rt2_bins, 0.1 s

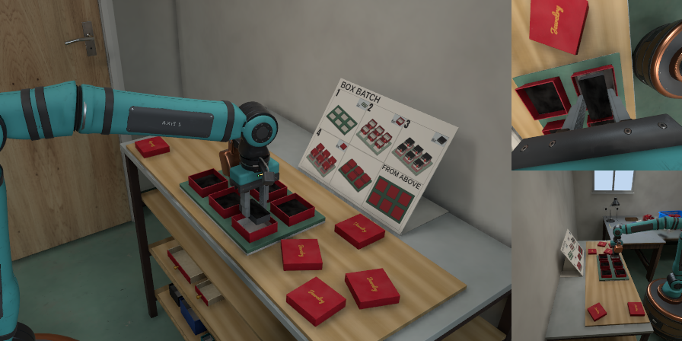R 688 9 92, 0 1 -100, -97 -24 0, 39. Camera 348 -932 780, 30 81 -50, 94 -34 0

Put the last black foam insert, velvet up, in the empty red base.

0 128 128 128 128 128 128 174
